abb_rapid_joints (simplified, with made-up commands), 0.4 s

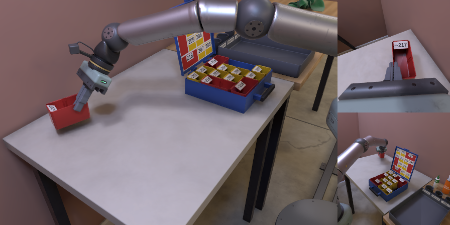R joints 2 69 -14 38 51 50 114, 877 1 83, 53 37 -76, 60 -80 2, 1. Torso joints 468. Camera 572 690 540, 5 -82 -57, -100 -4 -3
MoveAbsJ [2.0,69.3,-14.5,37.8,51.4,50.4,113.6], v10, fine, tool0;
g_MoveTo 0.9;
Set_torso [467.9];

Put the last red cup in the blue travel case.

MoveAbsJ [-11.1,53.6,-26.1,64.2,49.9,32.5,137.0], v300, fine, tool0;
g_MoveTo 0.0;
